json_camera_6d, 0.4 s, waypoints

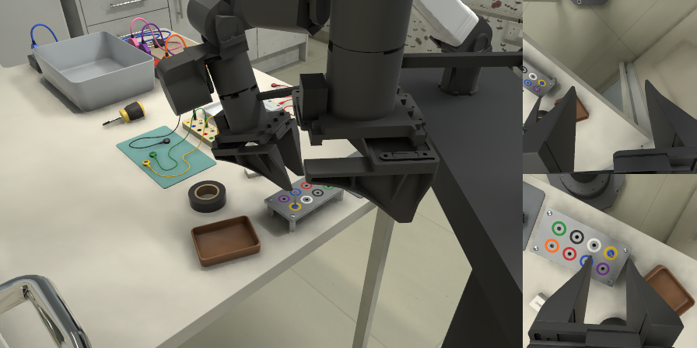R 47 3 644, 30 85 42, -48 52 -71, 38. L 128 11 420, 3 79 61, 3 61 -79, 75. Camera 472, -2 -80 -60
{"right": {"position": [0.047, 0.003, 0.644], "rotation": [0.825, -0.014, -0.566, -0.477, 0.519, -0.709], "gripper": 0.038}, "left": {"position": [0.128, 0.011, 0.420], "rotation": [0.999, -0.040, 0.004, 0.028, 0.613, -0.790], "gripper": 0.075}}

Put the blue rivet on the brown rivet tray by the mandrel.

{"right": {"position": [0.047, 0.006, 0.641], "rotation": [0.816, -0.017, -0.578, -0.491, 0.508, -0.708], "gripper": 0.022}, "left": {"position": [0.128, 0.011, 0.420], "rotation": [0.999, -0.040, 0.004, 0.028, 0.613, -0.790], "gripper": 0.075}}
